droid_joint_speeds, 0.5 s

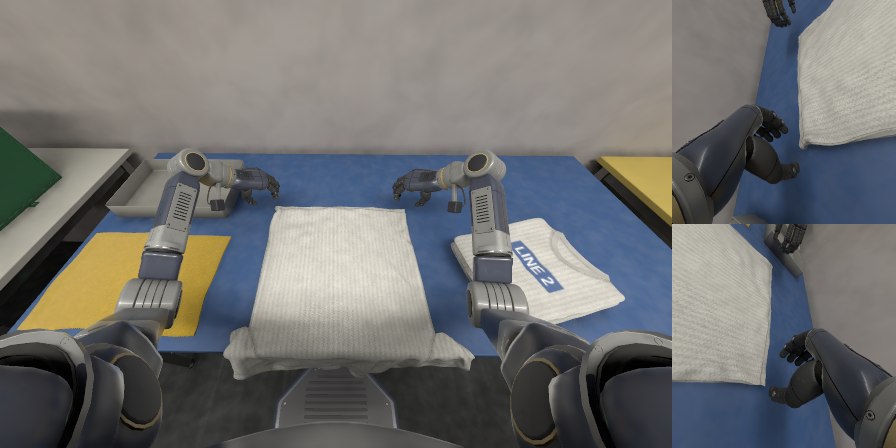R joints 30 46 -23 69 55 -85 -72, 610 -230 93, 26 0 -97, 39 92 10, 49, tips 15 14 124, 21 79 125, 3 79 125, -13 80 122, -28 82 109. L joints 38 51 -40 67 66 -78 -69, 616 233 93, 26 0 -97, -38 92 -10, 50, tips 15 -14 124, 21 -79 125, 4 -79 125, -13 -80 122, -28 -82 109. Torso joints 560. Base. Head 0 52. Camera 109 0 614, 61 0 -79, 0 -100 0

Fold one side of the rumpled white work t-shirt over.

[-0.06, 0.09, -0.01, -0.21, 0.03, 0.05, -0.15, 0.49, 0.000, 0.000, 0.000, 0.000, 0.000, 0.000, 0.000, 0.000, 0.000, 0.000, 0.000, 0.000, 0.000, 0.000, 0.000, -0.11, 0.09, 0.01, -0.24, 0.06, 0.04, -0.18, 0.48, 0.000, 0.000, 0.000, 0.000, 0.000, 0.000, 0.000, 0.000, 0.000, 0.000, 0.000, 0.000, 0.000, 0.000, 0.000, 0.000, 0.000, 0.000, 0.000, 0.00, 0.00]
